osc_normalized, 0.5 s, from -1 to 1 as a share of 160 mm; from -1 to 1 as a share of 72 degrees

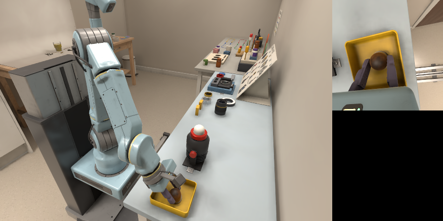R 444 -153 27, 55 1 -83, 2 -100 0, 38. Camera 567 -452 538, -36 77 -53, 90 43 0

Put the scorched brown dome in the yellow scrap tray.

[0.001, -0.012, -0.001, 0.000, 0.000, 0.000, -0.58]
